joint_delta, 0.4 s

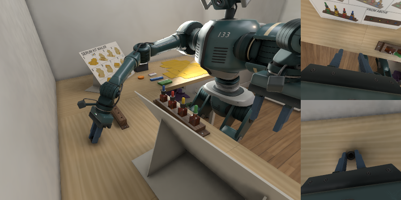R joints 84 2 -107 43 -101 48 -141, 697 -32 18, 51 9 -86, 19 -98 1, 25. L joints 93 92 -74 132 102 -104 42, 292 362 193, 1 0 -100, 0 -100 0, 47. Torso joints 362. Base. Camera 708 501 454, -41 -77 -49, -87 49 -4

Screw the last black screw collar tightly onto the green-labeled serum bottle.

R567555492665474540590490
